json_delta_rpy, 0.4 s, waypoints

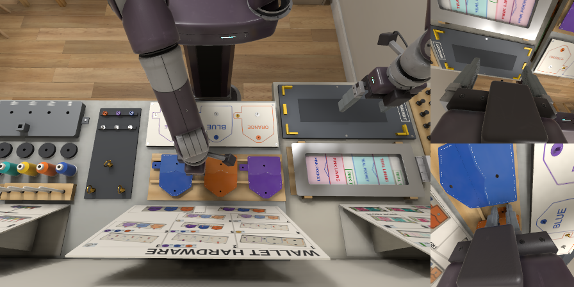R 501 -13 25, 0 0 -100, -100 2 0, 19. L 378 412 177, 0 0 -100, 0 -100 0, 94. Base. Camera 654 41 682, -32 -1 -95, -1 100 0

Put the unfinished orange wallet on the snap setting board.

{"right": {"position": {"x": -1.6, "y": 1.6, "z": 11.0}, "rotation": {"roll": 0.1, "pitch": -0.1, "yaw": 0.0}, "grip": 0.00}, "left": {"position": {"x": 0.2, "y": -0.1, "z": -0.1}, "rotation": {"roll": 0.1, "pitch": 0.0, "yaw": 0.0}}, "base": {"forward": 0.1, "left": 0.2, "turn_left": 0.0}}
